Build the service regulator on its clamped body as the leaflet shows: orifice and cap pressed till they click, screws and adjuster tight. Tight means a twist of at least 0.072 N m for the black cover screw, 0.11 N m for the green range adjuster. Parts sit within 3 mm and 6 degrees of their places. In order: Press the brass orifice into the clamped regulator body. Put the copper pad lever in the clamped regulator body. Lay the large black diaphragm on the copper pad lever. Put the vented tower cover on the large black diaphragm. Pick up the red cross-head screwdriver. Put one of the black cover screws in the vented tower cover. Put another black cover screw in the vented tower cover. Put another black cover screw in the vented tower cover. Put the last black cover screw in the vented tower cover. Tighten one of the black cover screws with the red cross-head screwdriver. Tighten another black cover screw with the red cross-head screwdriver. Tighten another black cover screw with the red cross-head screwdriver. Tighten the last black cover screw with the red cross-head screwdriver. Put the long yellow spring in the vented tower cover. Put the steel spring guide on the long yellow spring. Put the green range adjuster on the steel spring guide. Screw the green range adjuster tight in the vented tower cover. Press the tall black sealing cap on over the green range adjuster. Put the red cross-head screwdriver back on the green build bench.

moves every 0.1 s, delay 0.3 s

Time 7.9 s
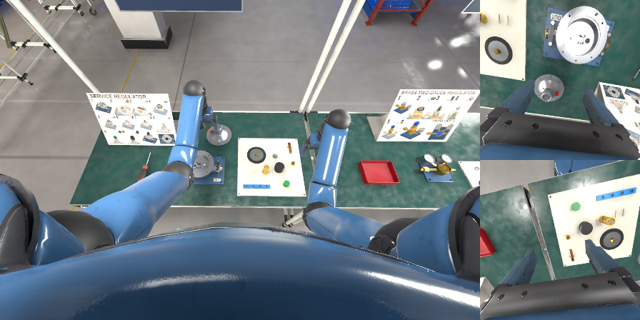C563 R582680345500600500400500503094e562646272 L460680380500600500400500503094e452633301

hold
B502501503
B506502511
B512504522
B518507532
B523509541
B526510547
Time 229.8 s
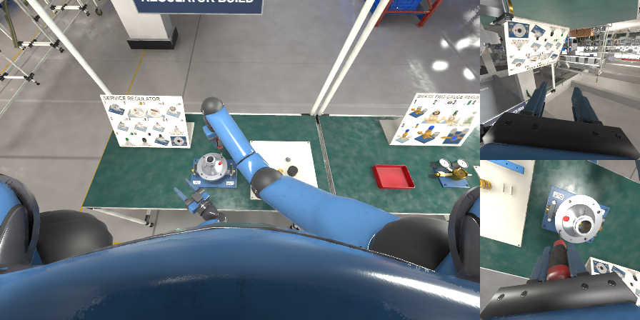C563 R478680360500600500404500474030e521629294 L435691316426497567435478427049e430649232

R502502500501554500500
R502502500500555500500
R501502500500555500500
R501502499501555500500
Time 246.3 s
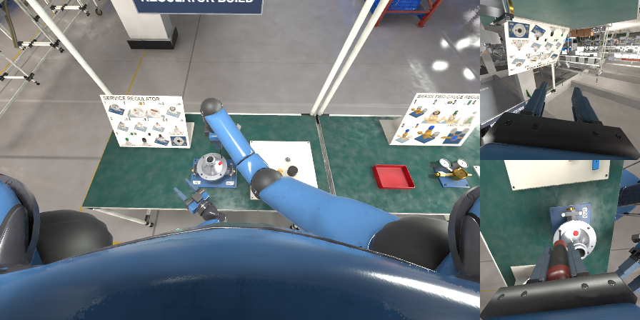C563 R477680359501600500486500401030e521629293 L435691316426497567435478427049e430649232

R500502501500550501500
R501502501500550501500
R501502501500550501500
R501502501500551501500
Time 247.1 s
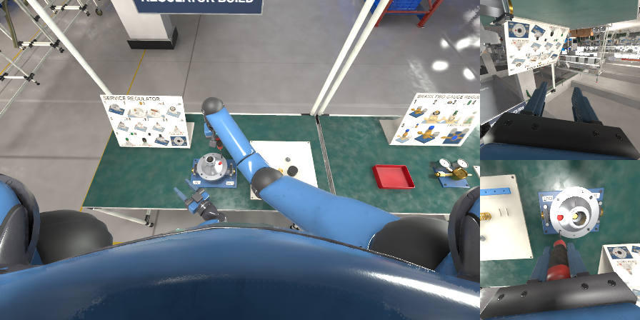C563 R478680360500600500400500509030e521629294 L435691316426497567435478427049e430649232

R500502501
hold
R500502501500501500500 L502500502499501500500
R500500501500498500500 L512501506492504499500
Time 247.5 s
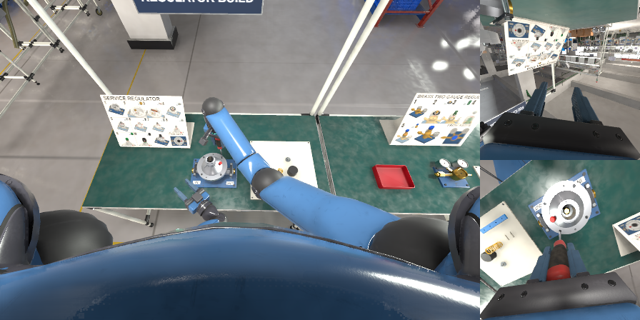C563 R478680360500600500406500533030e521629293 L435691316426497567435478427049e430649232

R500498501500494500500 L525501512483509498500
R501490501501494500500 L539499518477515498500
R503482500502495500500 L549497522474520498500
R510485495503487502500 L553495523476524500500
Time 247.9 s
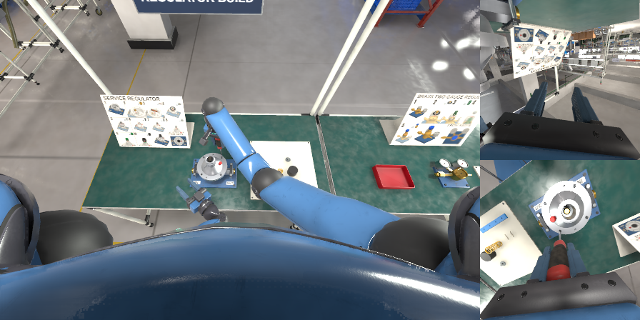C563 R478680360500600500404500529030e522629293 L441692318430507571430470435049e428648232

R520493490503477504500 L554495522479527501500
R532505484503471505500 L556497522483530502500
R540515480504469507500 L556499522487533502500
R541523479504469509500 L551503520492533503500
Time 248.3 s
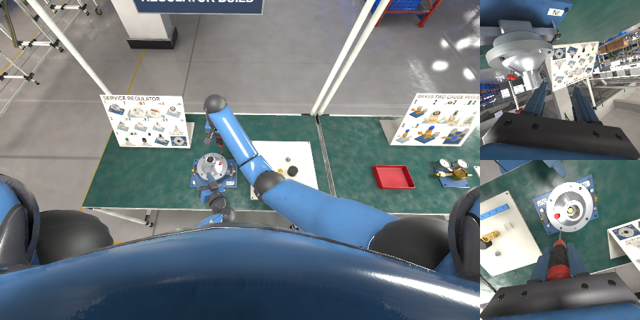C563 R484675357495600504400495503030e526634289 L467690329463538584414452483049e427648232

R536527481504468510500 L545507517496530503500
R523526486504466512500 L533510512499523502500
R510523491504465514500 L520509508500516501500
R497519497504466517500 L508506504500509500500
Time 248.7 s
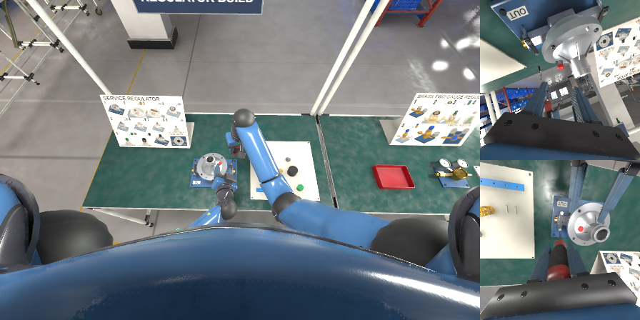C563 R499684349481598505409484461030e541645275 L486691336497547588418449525049e430649232

R488513502505468519500
R486509503506471520500
R488506502506476519500 L500500500
R491503500503484516500
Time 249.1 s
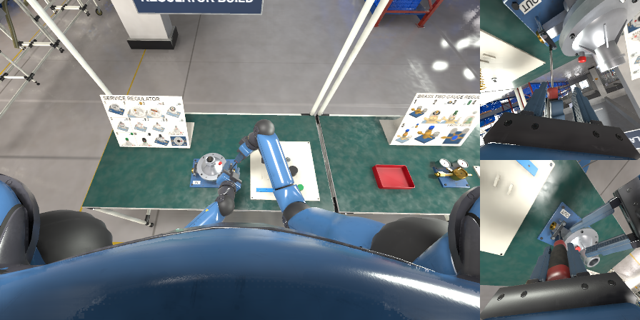C563 R499692347456590495447470421030e546646273 L492694338510547588423448537049e431649231

R492500500500491514500
R493498499499496510500
hold
hold
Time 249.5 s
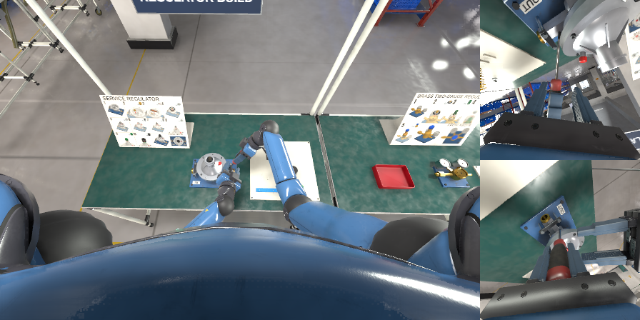C563 R496695347442580485476466409031e546644278 L491694338510547588423448537049e430649231

hold
hold
hold
L500504507
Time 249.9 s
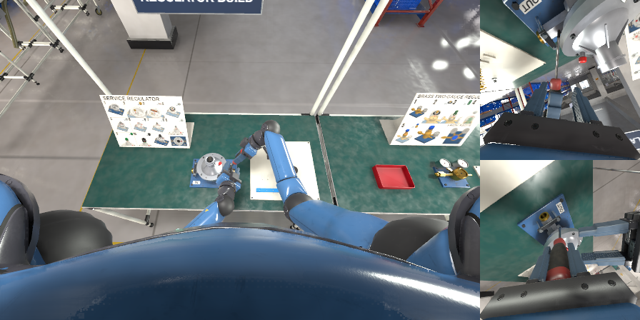C563 R497695348441580485477466409031e547644278 L492694338510547588423448537049e431649231

L500508515
L501509518
L501508516
L501506513
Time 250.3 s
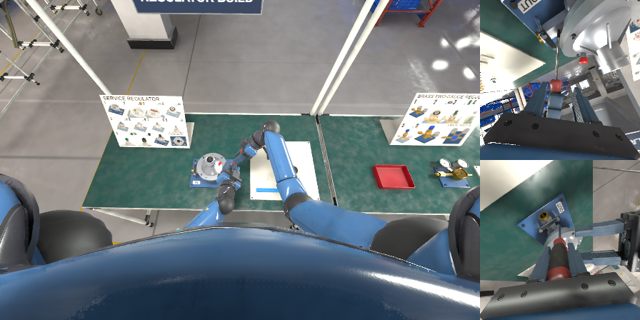C563 R497695348441579485478466409031e547644278 L492696342510547588423448537049e433649233

L500504508
L499502503
hold
hold
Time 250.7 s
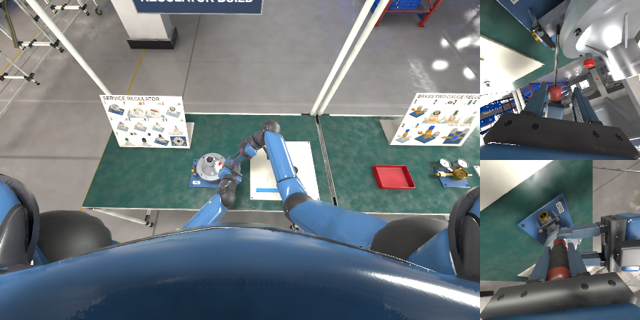C563 R496695347441579485478466409031e547644278 L493699348510547588423448537049e438650236

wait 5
L499499499500500500460
L499499499500500500460
L499499499500500500460
hold
L498499500500499500460
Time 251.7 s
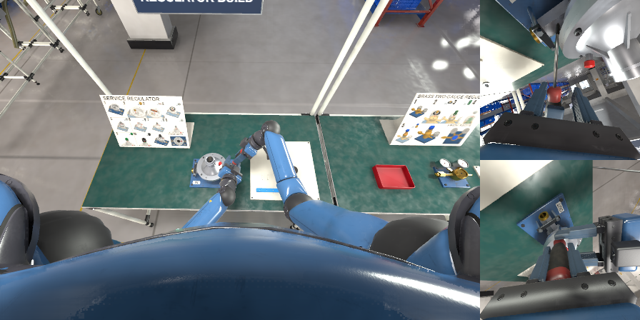C563 R497695348441579485478466409031e547644278 L493699348510547588423448537049e438650236

R497498497499501505500 L495496501501499501467
hold
L493495502
hold
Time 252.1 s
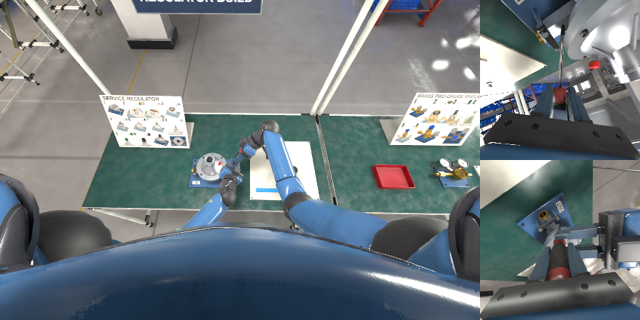C563 R495695348441579485478466408031e546644278 L494700347511548587423449538028e437650236

hold
R498499499500500500500
L493495502502498501500
R499500499 L493496502
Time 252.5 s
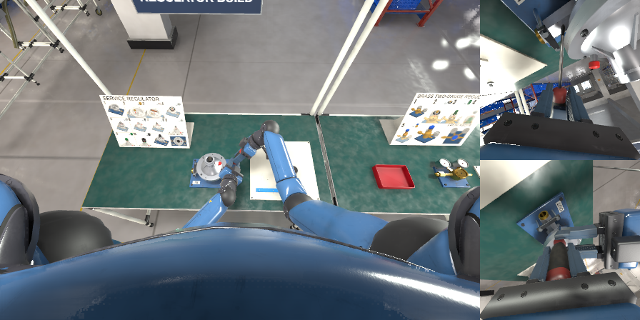C563 R496695348441579485478467408031e546644278 L494700347512548587423449539028e437650237

hold
R499500499500501502515
hold
R499500499
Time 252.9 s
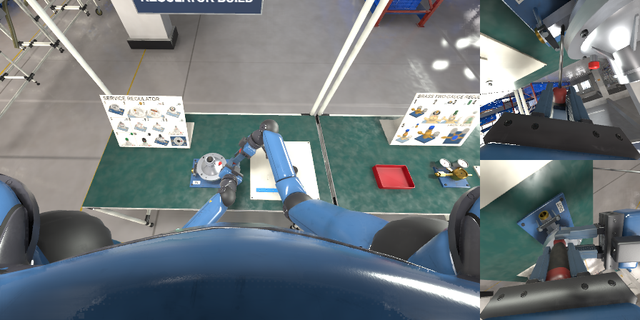C563 R496695348442580485478467408031e546644279 L494700347512547587423450538028e438650237

hold
hold
hold
hold
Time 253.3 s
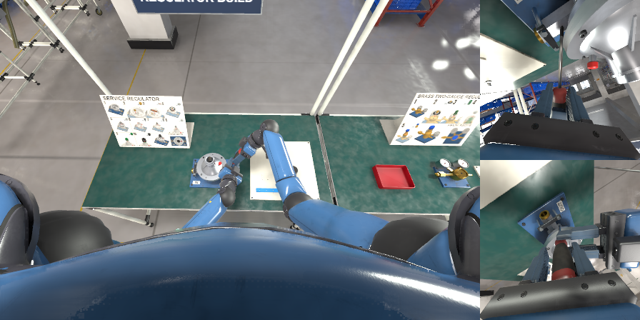C563 R496695348441580486478467408046e546644278 L493700347511547587422450537028e438650236

hold
R506490501498500503500
R513480502498500504500
R520472505
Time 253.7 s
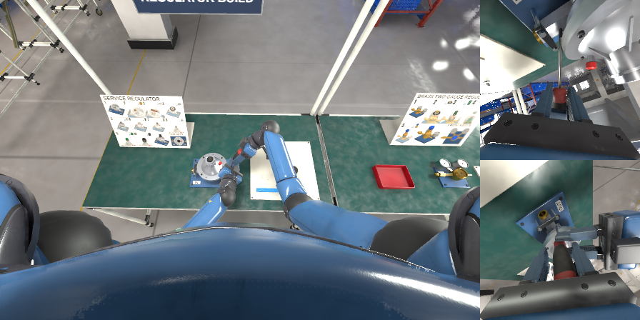C563 R496695348441579486478467408046e546644278 L493700348511547587422450537028e438650237

R524469506
R522473506
R517482504500500498500
R518495501501500492500
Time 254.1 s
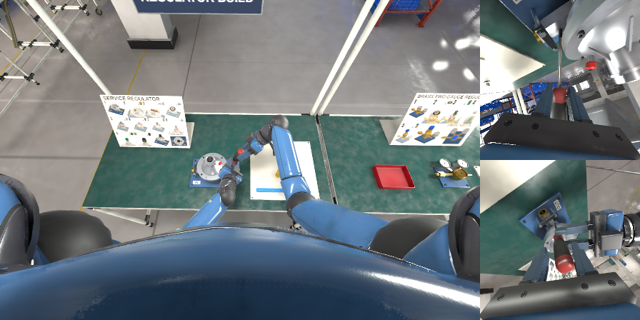C563 R504684350438577485479465409046e550644279 L493700348511547587422450537028e438650237

R523507497502499487500
R531519493502499485500
R539526491503499483500
R545526490504500483500
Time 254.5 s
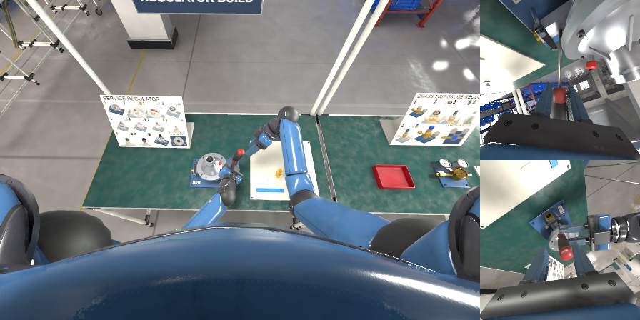C563 R514681350446583486476468408046e551644279 L493699348511547587422449537028e438650237

R548524490504500483500
R548523492505500483500
R546523494505500483500
R539525495505500484500
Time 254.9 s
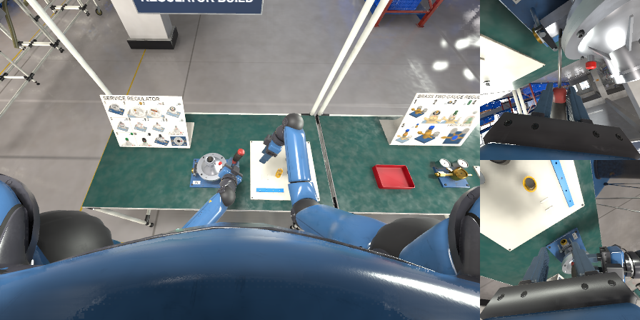C563 R533692346469594490469480407046e553647272 L493699348511547587422449537028e438650237

R530527496505500487500
R520522497503500491500
R511515498502500494500
R505508499
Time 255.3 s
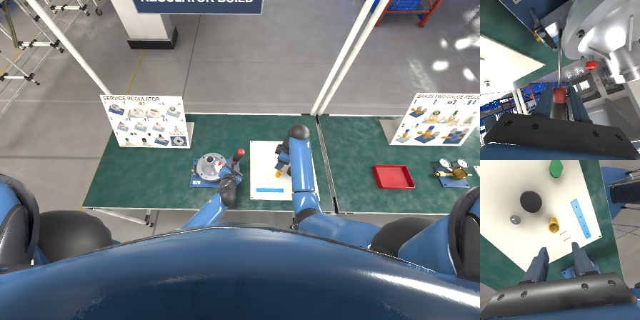C563 R551703343491600497466494406046e554649265 L493699348511547587422449537028e438650237

hold
hold
hold
hold
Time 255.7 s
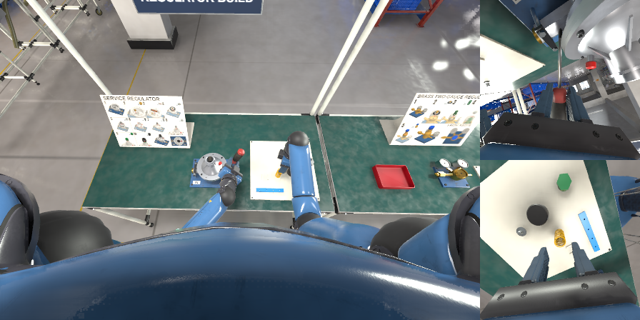C563 R554707343496600498466497406046e554649263 L493699348511547587422449537028e438650237

hold
hold
R498500500
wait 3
R498509500501499498500
R497519500502499496500
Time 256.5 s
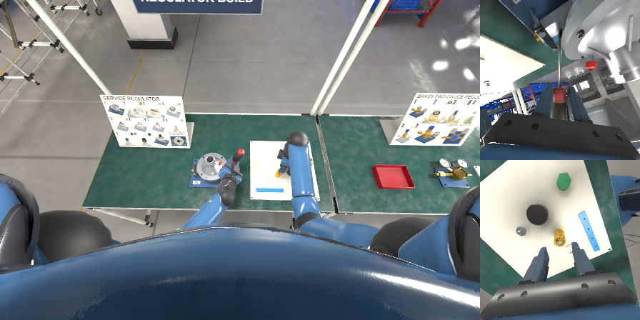C563 R554707343496600498466497406046e554649263 L493699348511547587422449537028e438650237

R498522499501499497500
R499520499
R499516500500500499500
R499511500
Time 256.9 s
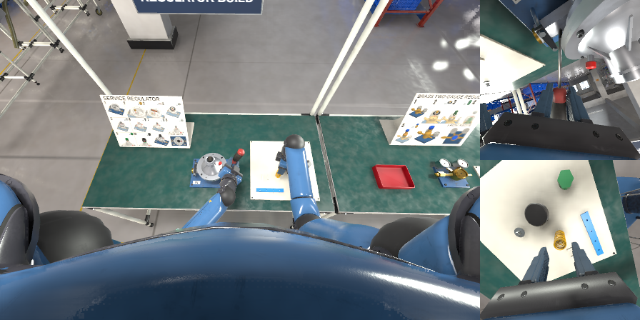C563 R553714342500600500467500406046e554649263 L493699348511547587422449537028e438650237

R500505500
R500501500
hold
hold
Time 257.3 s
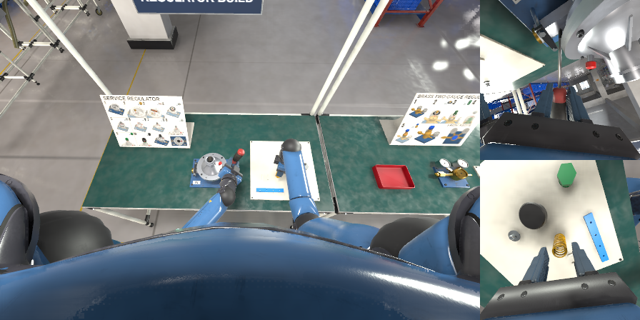C563 R553720342500600500467500406046e554649263 L493699348511547587422449537028e438650237

R499499500500500500460
R499500500500500500460
R500500500500500500460
hold
R499499500500500500465
hold
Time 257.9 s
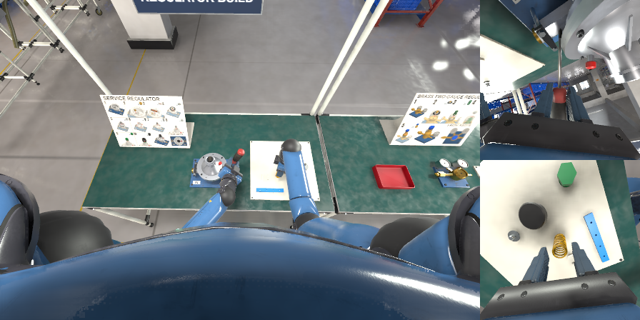C563 R553720342500600500467500406035e554649264 L493699348511547587422449537028e438650237

hold
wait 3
R500487500501500501500
R499473500503500501500
R496460499505500503500
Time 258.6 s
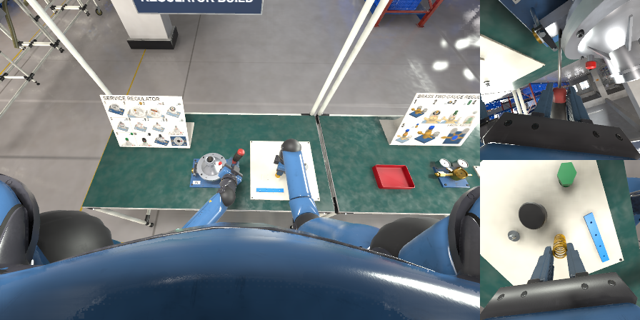C563 R553720343500600500467500406028e554649264 L493699348511547587422449537028e438650237

R494452499507500505500
R491448498508502505500
R487448496508503506500
R483450494508503507500
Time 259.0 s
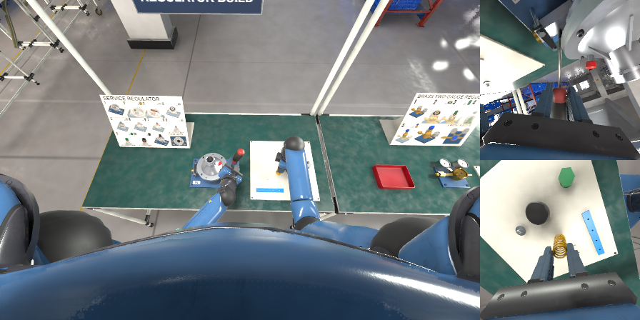C563 R552706342497600506467505406028e554650258 L493699348511547587422449537028e438650237

R479452492508504507500
R474454492508505506500
R470456491507506506500
R464460492505506506500
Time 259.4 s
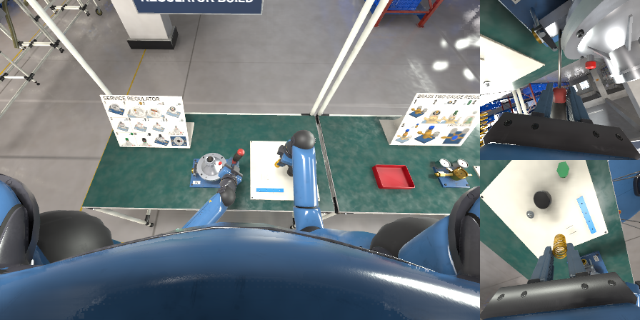C563 R545681340487597521461515409028e554651252 L493699348511547587422449537028e438650237

R460465493504506506500
R455472496502506505500
R451479499500506504500
R448487503498506503500
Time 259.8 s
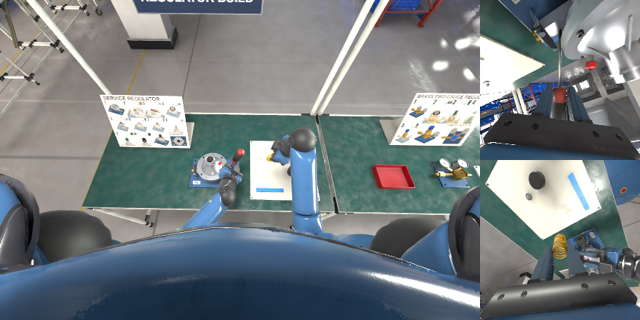C563 R532665337483594531453519414028e552651252 L493699348511547588422449537028e438650237

R447495507497505501500
R448502510495505500500
R449507512493506499500
R451512513492505497500
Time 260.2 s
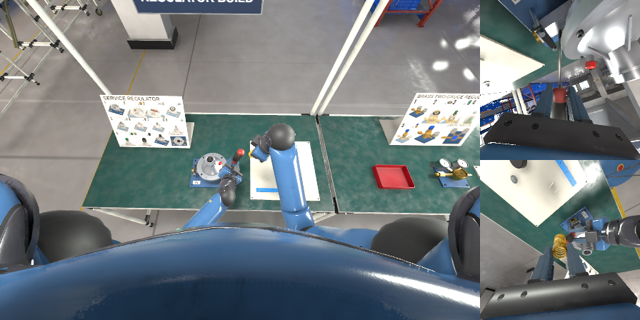C563 R508657338482593531443516419028e546649261 L493699348511547588422449537028e438650237

R453516513492503496500
R454520513491501495500
R455522511490500494500
R460523508489500494500
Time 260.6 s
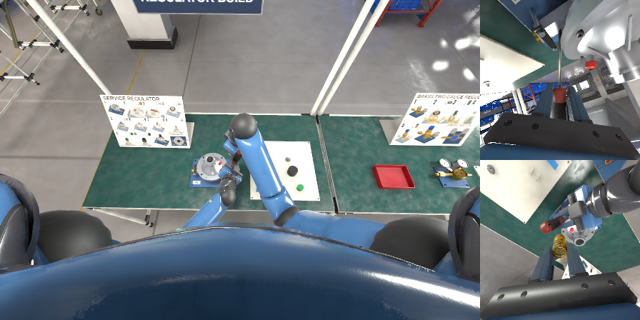C563 R489661343487597523438510422028e533644273 L493699348511547588422449537028e438650237

R466522505490500495500
R476517503492500496500
R485511501495500497500
R493505500497500498500
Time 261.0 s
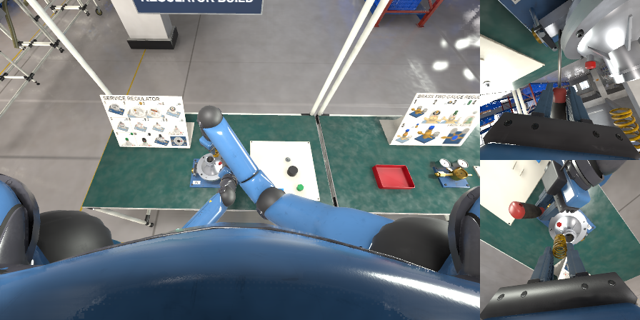C563 R469672347497600505438502421028e520634284 L493699348511547588422449537028e438650237

R498501499
hold
hold
hold
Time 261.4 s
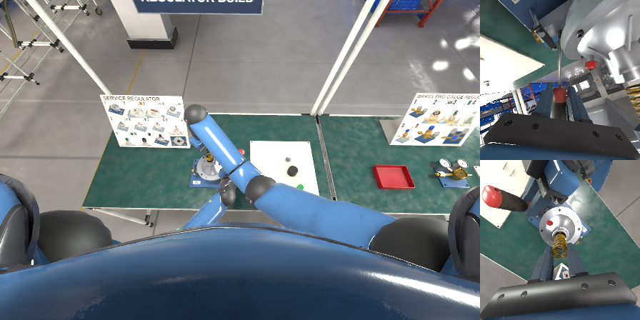C563 R465675348500600500438500421028e516630288 L493699348511547588422449537028e438650237

R499507500
R499515501
R500517500
R500516500
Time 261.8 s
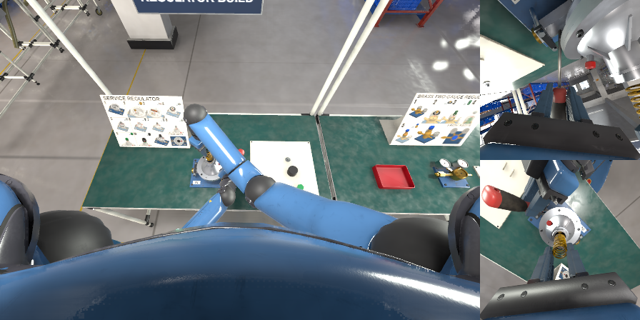C563 R465676348500600500438500421028e516630288 L493699348511547588422449537028e438650237

R500517500
R499517500
R499516500
R499516500
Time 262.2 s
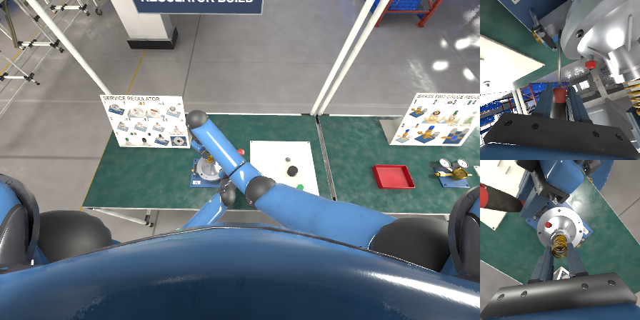C563 R465684348500600500438500421028e517631287 L493699348511547588422449537028e438650237

R500515500
R500512500
R500507500
hold
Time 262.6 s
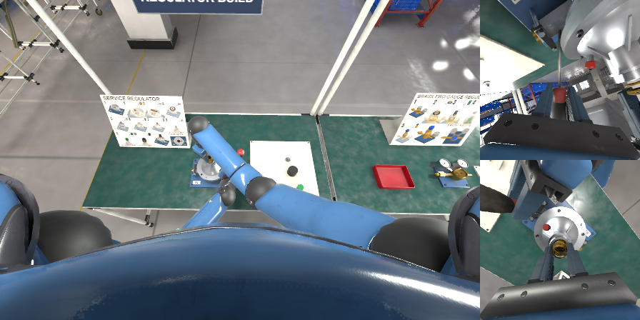C563 R465691348500600500438500421028e517631287 L493699348511547588422449537028e438650237

hold
hold
R499500500500500500515
R499500500500500500512
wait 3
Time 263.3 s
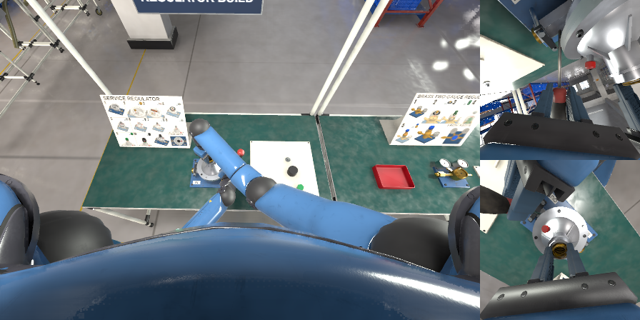C563 R465693348500600500438500421028e517631287 L493699348511547588422449537028e438650237

hold
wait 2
R503488502502500502500
R507475507505500503500
R519471515506500504500
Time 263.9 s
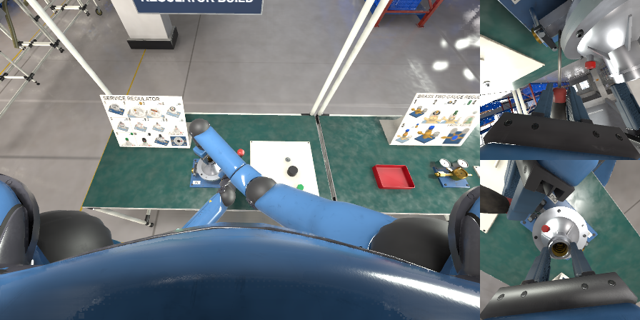C563 R465693348500600500438500421040e517631287 L493699348511547588422449537028e438650237

R531471523506500504500
R540476526505500504500
R544482526504500503500
R547489524503500501500
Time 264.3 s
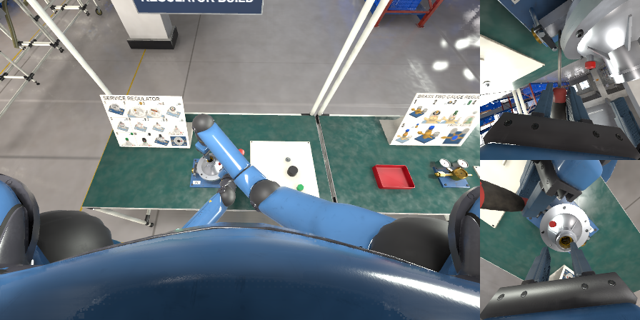C563 R471683353495600507438503421040e523635285 L493699348511547588422449537028e438650237

R548493522502500501500
R550500518
R551506514501500500500
R552512509
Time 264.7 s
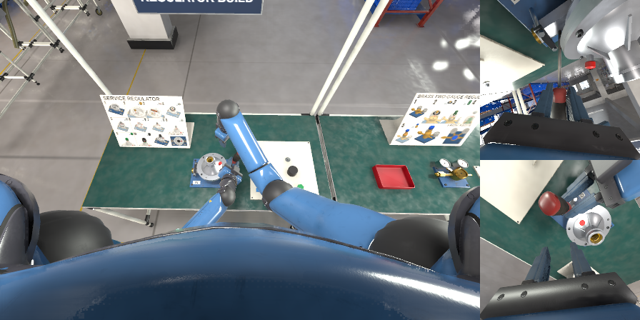C563 R491676363491599513438505422040e533637287 L493699348511547588422449537028e438650237

R551517505500500499500
R549521502499500499500
R548525500498500498500
R546527498498500498500
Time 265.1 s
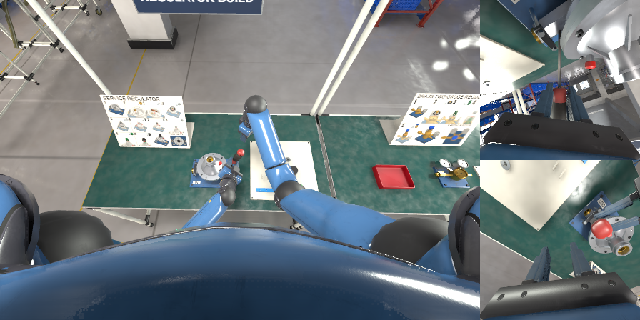C563 R514679369490599514438505421040e543640285 L493699348511547588422449537028e438650237

R545530496498500498500
R544531496498500497500
R543533495497500497500
R542534496496501497500
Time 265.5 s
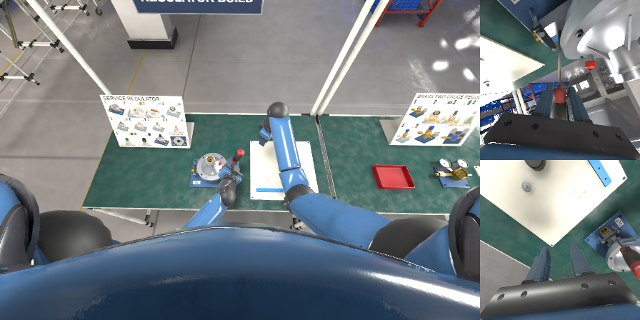C563 R538693368492599510439503421040e550642283 L493699348511547588422449537028e438650237

R541534497496501497500
R538532498496500497500
R533528500497500497500
R524521501498500497500
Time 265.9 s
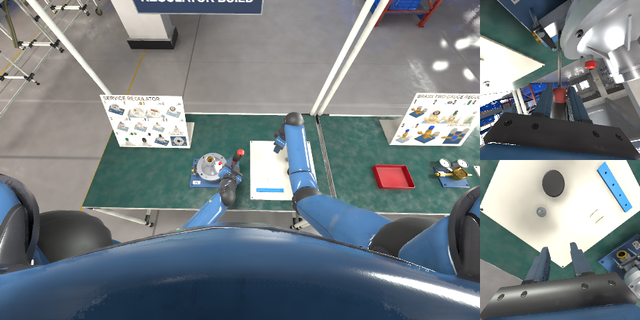C563 R555706366496600505438502421040e556642284 L493699348511547588422449537028e438650237

R515513501498500498500
R507506501
R502501501500500499500
hold
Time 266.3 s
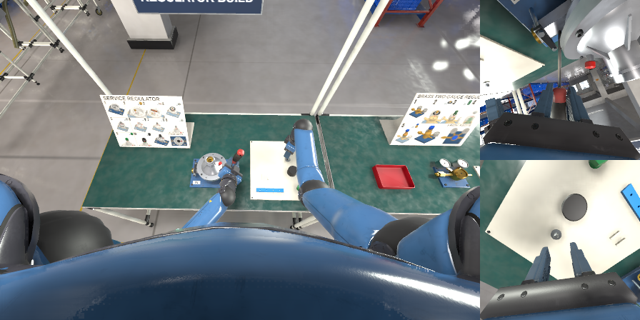C563 R568718366499600500438500421040e559639289 L493699348511547588423449537028e438650237

hold
R499499499
hold
hold
